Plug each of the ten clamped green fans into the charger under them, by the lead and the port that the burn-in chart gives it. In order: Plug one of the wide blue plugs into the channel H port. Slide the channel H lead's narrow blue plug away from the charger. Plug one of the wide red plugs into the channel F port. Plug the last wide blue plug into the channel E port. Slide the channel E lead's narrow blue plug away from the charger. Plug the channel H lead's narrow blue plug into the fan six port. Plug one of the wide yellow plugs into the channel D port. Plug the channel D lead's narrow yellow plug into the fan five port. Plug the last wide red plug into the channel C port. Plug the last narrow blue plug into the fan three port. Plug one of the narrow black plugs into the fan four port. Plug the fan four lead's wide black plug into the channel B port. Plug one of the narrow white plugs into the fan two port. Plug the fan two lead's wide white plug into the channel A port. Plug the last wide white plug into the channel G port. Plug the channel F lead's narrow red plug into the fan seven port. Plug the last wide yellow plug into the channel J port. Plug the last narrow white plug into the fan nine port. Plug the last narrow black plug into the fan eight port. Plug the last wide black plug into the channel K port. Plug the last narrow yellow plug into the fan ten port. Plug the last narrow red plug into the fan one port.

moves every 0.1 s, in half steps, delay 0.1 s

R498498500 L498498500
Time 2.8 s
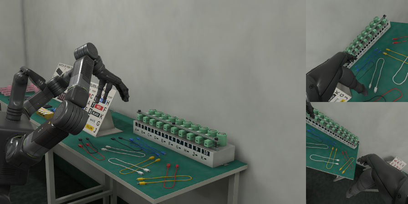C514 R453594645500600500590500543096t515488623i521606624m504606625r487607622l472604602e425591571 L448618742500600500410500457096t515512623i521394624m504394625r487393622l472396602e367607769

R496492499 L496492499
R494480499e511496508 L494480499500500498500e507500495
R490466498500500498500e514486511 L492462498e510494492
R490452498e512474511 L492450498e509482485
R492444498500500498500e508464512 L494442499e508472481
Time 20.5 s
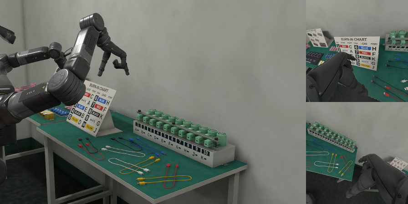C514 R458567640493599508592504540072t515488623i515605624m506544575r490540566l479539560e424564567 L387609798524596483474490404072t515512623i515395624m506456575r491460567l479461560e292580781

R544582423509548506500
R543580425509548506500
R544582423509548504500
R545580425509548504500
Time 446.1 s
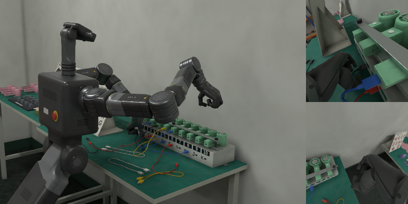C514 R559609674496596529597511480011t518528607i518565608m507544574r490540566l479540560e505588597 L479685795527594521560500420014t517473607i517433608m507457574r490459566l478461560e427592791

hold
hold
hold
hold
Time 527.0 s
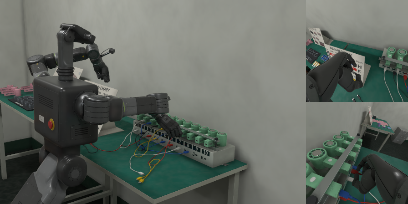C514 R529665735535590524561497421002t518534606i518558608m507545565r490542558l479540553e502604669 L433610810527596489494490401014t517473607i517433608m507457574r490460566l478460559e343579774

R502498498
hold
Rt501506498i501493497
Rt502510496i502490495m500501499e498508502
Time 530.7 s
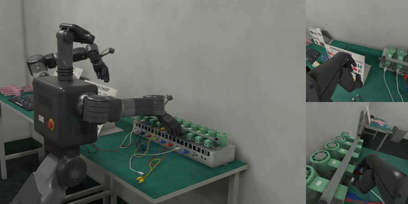C514 R532665738536590523557498418001t516535606i518558609m507545563r490543556l478542551e498607672 L433610809527596489494490401014t517473607i517433608m507457574r490460566l478460559e343579774

R506498499t504512494i503488493
R501498496t499500500i500499500
R499498496t499499500i498501500
R498498498t499498500i495502500
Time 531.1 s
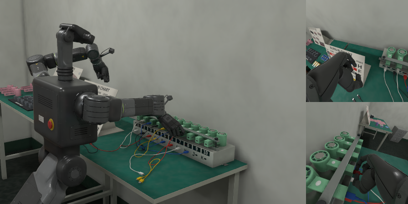C514 R531665738537590523557497418001t517535606i523557609m507545563r490543556l478542551e498607671 L433610809527596489494490401014t517473607i517433608m507457574r490460566l478460559e343579774

R493498495499498504500t500497501i498503500
R486498489498496508500t500496501i499503500
R481498484496494511500t500494501i499507499m500499504r500499502l500499503
R479498482495492513500t501497499m500499506r500498506
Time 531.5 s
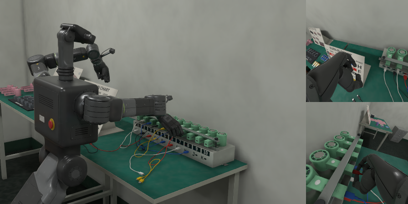C514 R530665737534591523558498419006t516531607i518561609m507545563r490543556l478542551e500606671 L433610810527596489494490401014t517473607i517433608m507457574r490460566l478460559e343579774

R485498485496494511500i500503499m500500507r500499505l500498506
Rm500500506
Rm500500505r500500502l500500503
Rt501500500m500499504r500500502l501500502
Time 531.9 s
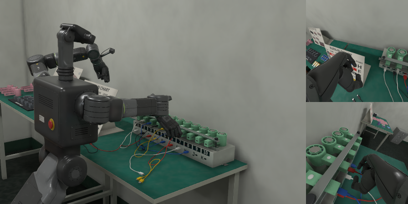C514 R527665735527594521561500421012t517528606i518566608m507544570r490541562l478539556e502606668 L433610810527596489494490401014t517473607i517433608m507457574r490460566l478460559e343579774

hold
Rr500500502
R498498498l500500501e497484506
Rr500500502e494464511
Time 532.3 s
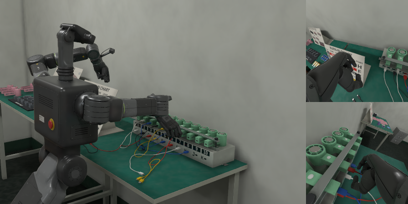C514 R527665735527594521561500421011t518528606i518565608m507543574r490541564l479539558e502606668 L433610810527596489494490401014t517473607i517433608m507457574r490460566l478460559e343579774

Rr500499501l500500501e491450515
Rr500499501e486446518
Rr500499501e482448519
Re478450520
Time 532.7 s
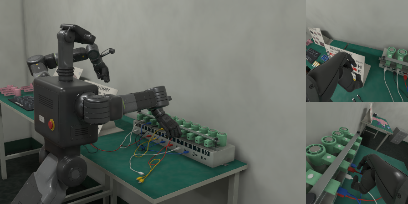C514 R527665735527594521561500421011t518528606i518565608m507543574r490540566l478539559e501598670 L433610810527596489494490401014t517473607i517433608m507457574r490460566l478460559e343580774

Re473452521
Re469454522
Re467458522
Re465464524
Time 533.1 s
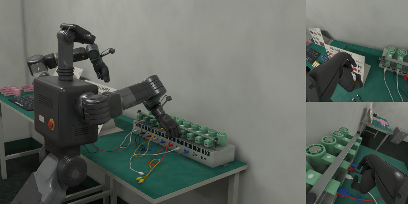C514 R527665735527594521561500421011t518528606i518565608m507543574r490540566l479539559e496588674 L433610810527596489494490401014t517473607i517433608m507457574r490460566l478460559e343579774

Re473474515
hold
hold
hold
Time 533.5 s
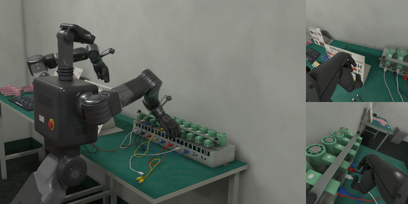C514 R527665735527594521561500421011t518528606i518565608m507543574r490540566l479539559e491582677 L433610810527596489494490401014t517473607i517433608m507457574r490460566l478460559e343579774

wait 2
R491480486500504500500t500499500i500502500
R481464474500512500500e515482487
R472458458500530500500e527490479
R465470442500550500500e533520478
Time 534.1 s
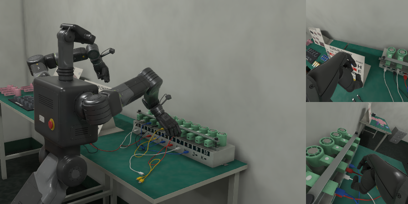C514 R525662733528594520559500419012t518527606i518567608m507543574r490540566l479539559e492580675 L433610810527596489494490401014t517473607i517433608m507457574r490460566l478460559e343579774

R464484436500562498500e532538480
R466492436500564498500e535552478
R467498439500564498500e533558476
R468498437500564500500e531552476
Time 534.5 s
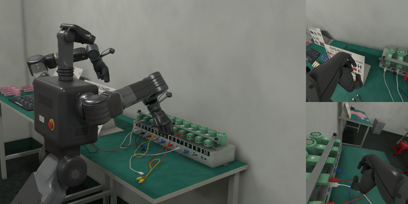C514 R519658722534594510527500404013t518527606i518567608m507543574r490540566l479539559e499585671 L433610810527596489494490401014t517473607i517433608m507457574r490460566l478460559e343580774

R468498437498564500500e518518483
R470498437498564500500e511488486
R467498439498564498500e514484480
R469498439500564498500e524494470
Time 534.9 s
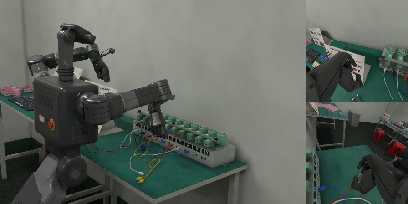C514 R512658708535593492479500402013t518527606i518567608m507543574r490540566l479539559e505588665 L433610810527596489494490401014t517473607i517433608m507457574r490460566l478460559e343580774

R469500439500564500500e530500463
R472500437500566500500e536504454
R470500437498564500500e537506446
R470498437498564500500e539504438
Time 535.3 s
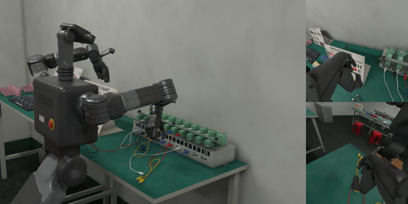C514 R507658697531593480445501417013t518527606i518567608m507543574r490540566l479539559e510588659 L433610810527596489494490401014t517473607i517433608m507457574r490460566l478460559e343580774

R469498439500564500500e537500434
R470498437500566500500e537494424
R470498437498566502500
R470498437498564502500
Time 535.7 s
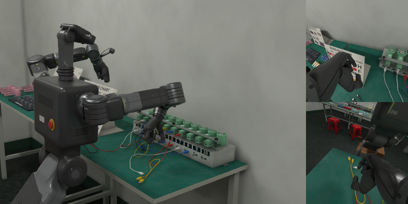C514 R501658685521592468415501447013t518527606i518567608m507543574r490540566l479539559e517588646 L433610810527596489494490401014t517473607i517433608m507457574r490460566l478460559e343580774

R472500437498564502500e530506400
R472502437500564500500e527512395
R472508437500564500500e520510388
R470520437500564500500
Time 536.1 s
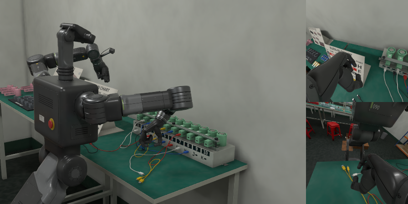C514 R494658672503592461400500492013t518527606i518567608m507543574r490540566l479539559e524589622 L433610810527596489494490401014t517473607i517433608m507457574r490460566l478460559e343580774

R471540439500560502500
R474568444498554502500
R482580458498540502500
R489582471500528500500
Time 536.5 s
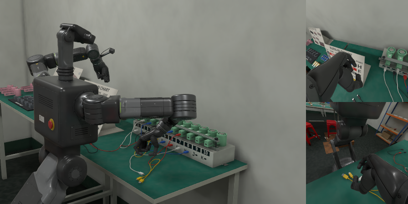C514 R488666662489592461404500527013t518527606i518567608m507543574r490540566l479539559e525593608 L433610809527596489494490401014t517473607i517433608m507457574r490460566l478460559e343579774

R495568485502514500500
R497548493
R500522498
R500506500500500500500
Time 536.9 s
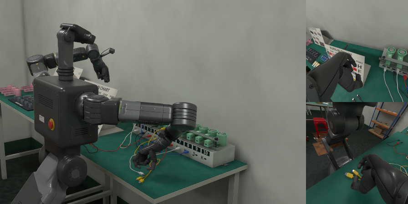C514 R487680658484591463408500539013t518527606i518567608m507543574r490540566l479539559e525600603 L433610810527596489494490401014t517473607i517433608m507457574r490460566l478460559e343580774

hold
hold
hold
R497504495500488500500
